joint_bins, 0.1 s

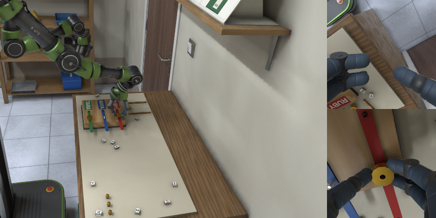R joints -15 33 42 17 -111 27, 554 -69 77, 1 -1 -100, 98 -19 1, 18, tips 0 -19 144, 12 15 145, -12 18 146. L joints 18 -11 124 -21 -78 -147, 413 364 217, 3 -1 -100, 61 79 1, 26, tips 0 22 129, 12 -21 131, -12 -21 131. Torso joints 837. Base. Camera 322 -1465 957, 28 82 -51, 96 -27 10

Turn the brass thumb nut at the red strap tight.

131 119 143 144 142 165 6 128 128 128 128 128 128 128 128 128 128 128 128 128 128 128 53 128 128 128 128 128 128 128 128 128 128 128 128 128
